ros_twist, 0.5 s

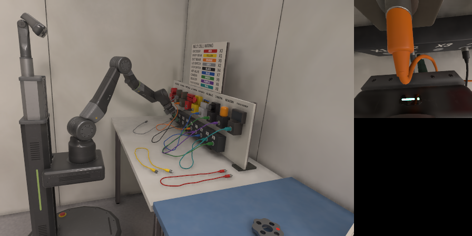R 714 202 899, 57 0 -82, 0 -100 0, 21. Base. Camera 71 -1287 1328, 39 89 -25, 92 -38 7

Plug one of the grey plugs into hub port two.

twist: {linear: {x: -0.047, y: 0.005, z: 0.044}, angular: {x: 0.00, y: 0.00, z: 0.00}}
gripper: {position: 0.030}
cmd_vel: {linear: {x: -0.001, y: 0.000}, angular: {z: 0.000}}
